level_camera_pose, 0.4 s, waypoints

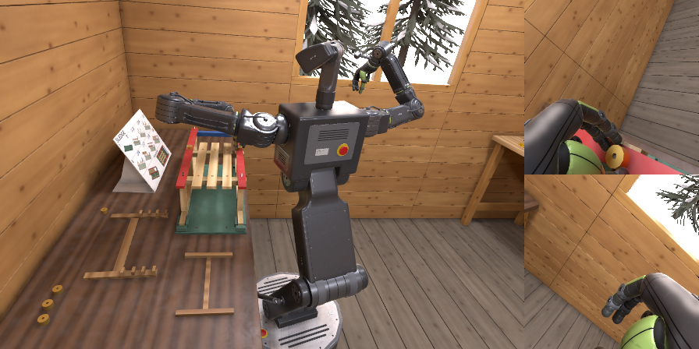R 495 353 1557, 0 100 0, -19 0 98, 34, tips 15 22 125, 24 71 126, 6 72 126, -10 40 66, -22 39 60. L -62 611 1365, -1 100 1, -54 0 -84, 26, tips 15 -27 125, 24 -68 125, 6 -68 125, -10 -40 66, -22 -39 59. Base. Camera 831, 4 48 87, 100 -7 0
R624588639500600500481500598034t500500500i500500500m500500500r500500500l500500500 L485653591499600501446500416026t500500500i500500500m500500500r500500500l500500500 B500500500

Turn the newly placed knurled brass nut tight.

R624588639500600500481500598035l500500499 L485653592500600501483501402006t500493499i500503500m500503500r500499500
